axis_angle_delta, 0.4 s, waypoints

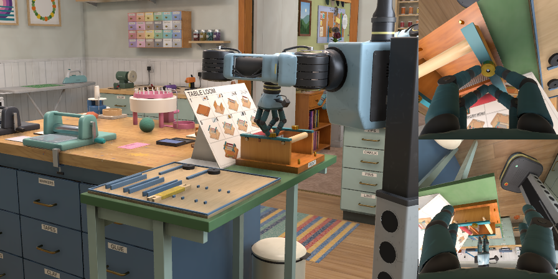R 522 -261 188, -14 46 -88, -95 -30 0, 112, tips 19 -66 131, 19 66 131, -19 66 131, -19 -66 131. L 449 104 131, 9 0 -100, -5 100 0, 19, tips 18 17 130, 19 -18 131, -19 -6 127, -19 5 127. Base. Camera -1029 1111 435, 87 -46 -18, -47 -89 0

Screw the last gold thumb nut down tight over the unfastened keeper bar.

right position: 0.0 0.0 0.0; thumb: 0.0 0.0 0.0; index: 0.0 0.0 0.0; ring: 0.0 0.0 0.0
left position: -0.1 -0.8 0.0; rotation: 0.00 0.00 -1.00 25.6; gripper: 0.4; thumb: 0.0 -1.4 -0.5; index: 0.0 2.1 -1.0; middle: 0.0 0.9 -0.5; ring: 0.0 -0.8 -0.5
base: 0.0 0.0 0.0
